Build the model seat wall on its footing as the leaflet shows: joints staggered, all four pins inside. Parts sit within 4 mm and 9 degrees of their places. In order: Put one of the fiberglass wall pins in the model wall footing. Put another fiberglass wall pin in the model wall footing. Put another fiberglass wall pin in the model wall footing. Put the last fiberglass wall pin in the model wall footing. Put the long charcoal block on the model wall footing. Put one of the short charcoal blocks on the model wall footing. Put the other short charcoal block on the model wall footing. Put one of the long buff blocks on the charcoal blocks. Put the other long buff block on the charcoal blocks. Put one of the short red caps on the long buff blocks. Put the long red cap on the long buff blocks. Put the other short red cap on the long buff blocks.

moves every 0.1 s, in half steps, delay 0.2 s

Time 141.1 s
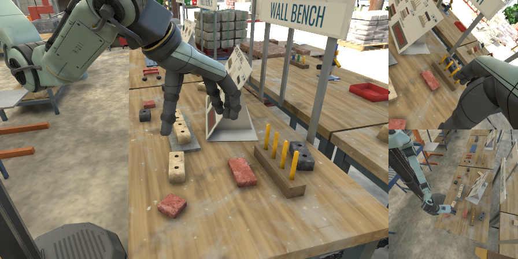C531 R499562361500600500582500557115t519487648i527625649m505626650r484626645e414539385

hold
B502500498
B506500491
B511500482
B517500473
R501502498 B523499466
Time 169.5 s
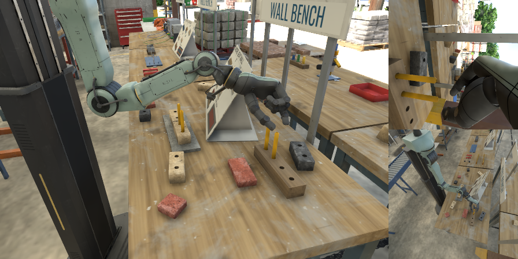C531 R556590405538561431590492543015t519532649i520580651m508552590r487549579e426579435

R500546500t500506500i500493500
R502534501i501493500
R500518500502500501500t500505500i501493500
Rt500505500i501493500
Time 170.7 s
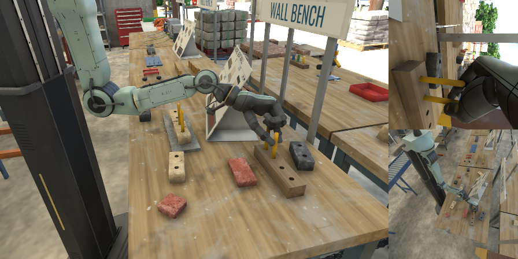C531 R556603405538562431590492543000t519541649i522567650m508552587r487549577e423579435

R500496500
R500478500
R500458500
R497440501
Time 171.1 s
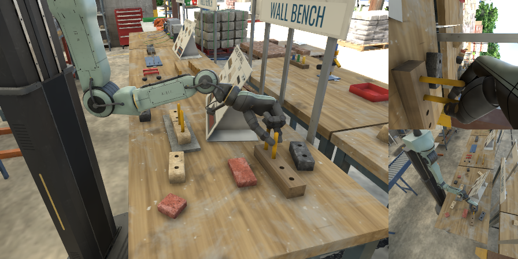C531 R556602405538562431590492543000t519541649i522568650m508553583r487550573e423579435

R491430503
R475430507500504500500
R455436513500506500500
R432448519500508500500
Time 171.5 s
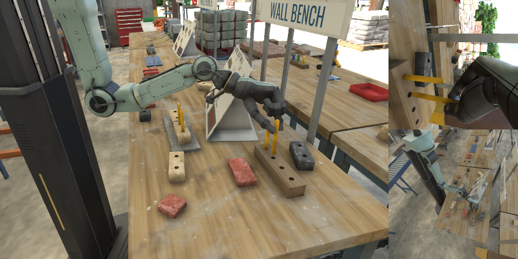C531 R555590405538562431590492543000t519541649i522568650m508553583r487550573e425579435

R414458526500512500500
R407466536498518499500
R413474545500522500500
R432484550499526502500
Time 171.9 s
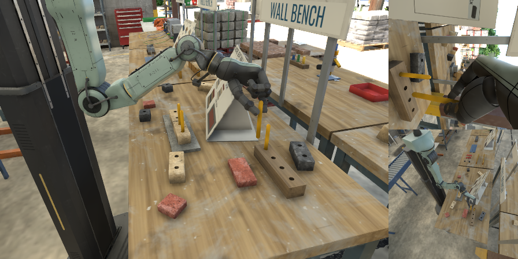C531 R541578409534562429592492537000t519541649i522568650m508553583r487550573e417579436

R449492553499526502500
R456496557500524500500
R455502566500522500500
R452506574500516500500
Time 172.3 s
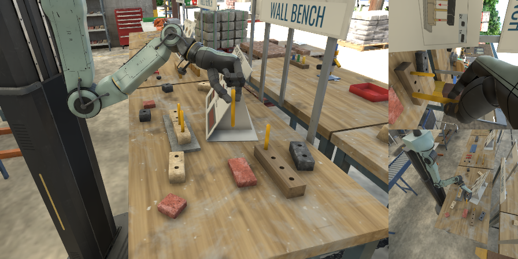C531 R524574420522562424597491521000t519541649i522568650m508553583r487550573e410579433

R448508579500504500500
R446512582500492500500
R443516582500480500500
R441520583500472500500
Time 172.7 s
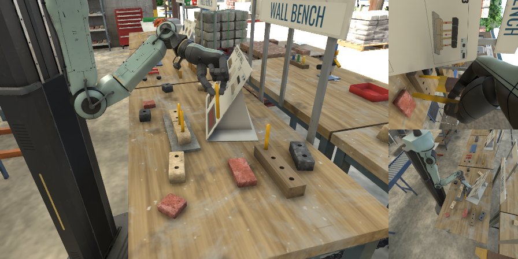C531 R514575435515561423599490512000t519541649i522568650m508553583r487550573e412579431

R436524575502468501500
R435526567502468501500
R436526558502472501500
R436528551502474501500
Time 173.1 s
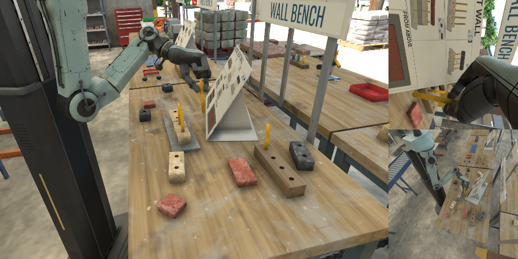C531 R501578453530561427595489530000t519541649i522568650m508553583r487550573e408578421

R435528545501474503500
R435528538499476502500
R441526533500478500500
R455522527502484501500
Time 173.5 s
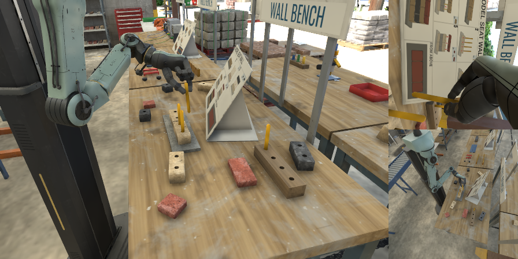C531 R488584465545561435586489549000t519541649i522568650m508553583r487550573e409575408

R470516518502490501500
R487508508501494503500
hold
hold
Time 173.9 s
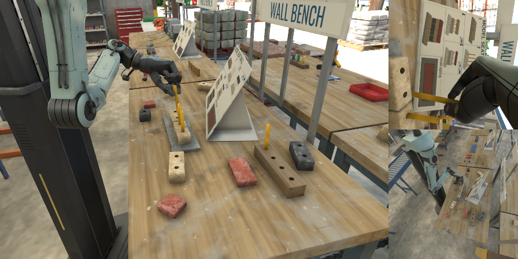C531 R478588471553561441579489560000t519541649i522568650m508553583r487550573e415573401

R498504499
R498508499
R498510496
R498510496
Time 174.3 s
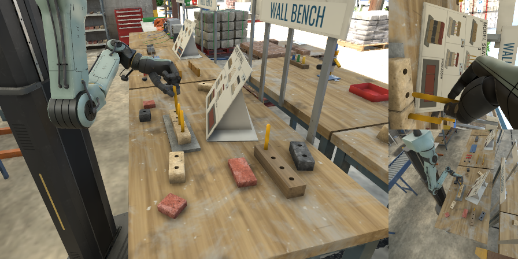C531 R477589471553562442579489561000t519541649i522568650m508553583r487550573e415573401

R499516497
R498520499
R500514500
hold
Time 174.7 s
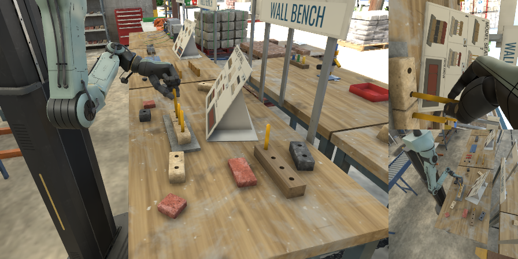C531 R477592471553562442579490561000t519541649i522568650m508553583r487550573e416573399

hold
hold
R501514503497500501500
R503530507493500503500
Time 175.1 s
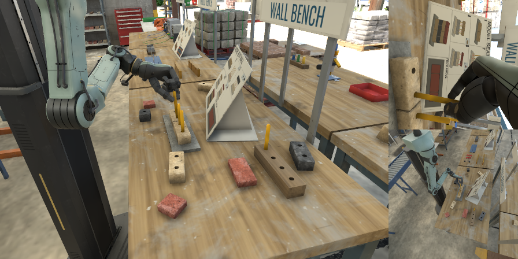C531 R477593471553562442579490561000t519541649i522568650m508553583r487550573e415572399

R504536508493500503500
R503530507495500504500
R501518503
hold
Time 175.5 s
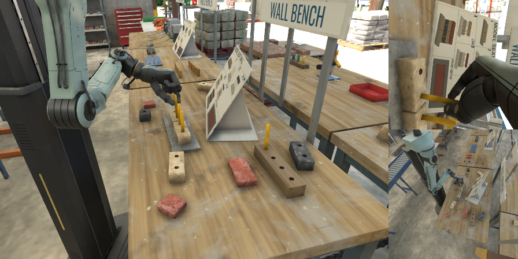C531 R478599472552560439579493561000t519541649i522568650m508553583r487550573e415573401

R501500498500500500500
hold
R500500500t500503499i500497499
Rt500501500i500499500
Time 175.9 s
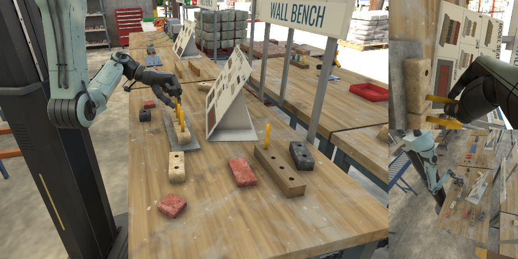C531 R478601472551560439579494561000t519541649i522568650m508553583r487550573e415573402

R500502500t500499500i500501500
hold
Rt500499500i500501500
Rt500499500i500501500
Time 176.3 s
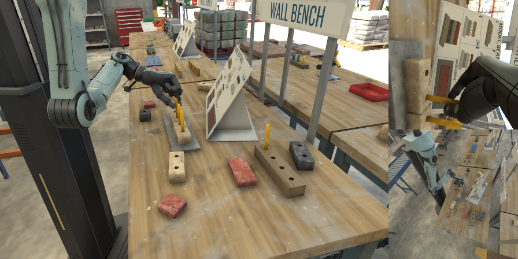C531 R478601472551560439579494561002t519540649i522569650m508553583r487550573e415573402

R500496500
R500480500t500496500i499505500
R500460500t501492500i499509500m500500503r500499503
R505440496500502500500i499509500m500499504r500499505
R514430490502506501500t500497500m500499504r500499505
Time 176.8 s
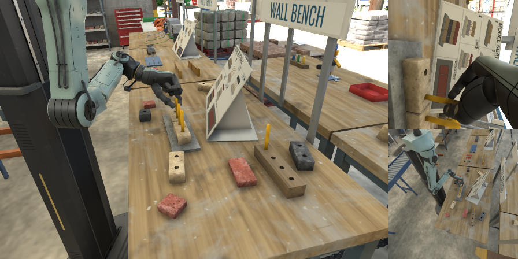C531 R478599472551560439579494561005t519538649i521571650m508553583r487550573e415573402

R531444475503512502500m499500503
R549464463503518502500m499500503r500500502
R558476457504522501500
R561484457504522501500m500500501
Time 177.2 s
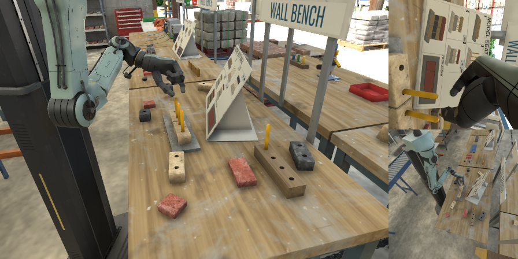C531 R481587469548562438582495557015t520532649i521579650m508552588r487548579e412574405

R559486456504522501500
R559486456504522501500
R562486455506522502500
R563486454506522502500
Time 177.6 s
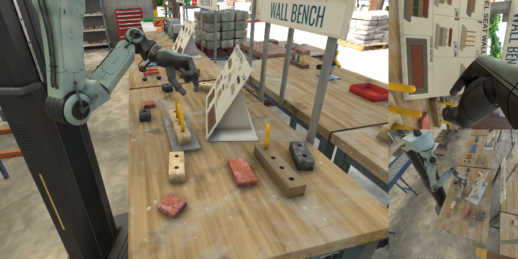C531 R493582459535565433591494542015t519532649i521580650m508552589r487548580e406576414

R564484449506516499500
R565484445506510499500
R557484442503502499500
R550482442503492499500
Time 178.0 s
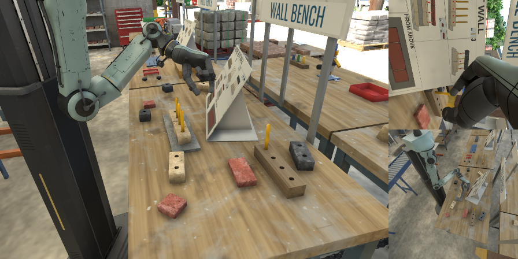C531 R507579448523569431596495527015t519532649i521580650m508552589r487548580e408578426

R546482444503486499500
R542486446501482498500
R537490450501478498500
R534492451501478498500
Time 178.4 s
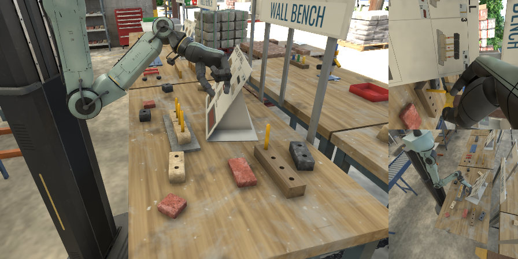C531 R518576436525571434595495530015t519532649i521580650m508552589r487548580e409579431

R535500449501478498500
R535512449499476497500
R536520447498476496500
R544530450496476495500
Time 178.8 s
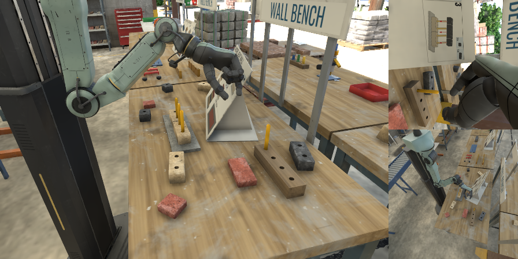C531 R526574425535572440589494545015t519532649i521580650m508552589r487548580e409579435

R557540456495472494500
R567544476491470492500
R572540501491474489500
R562532516492478490500
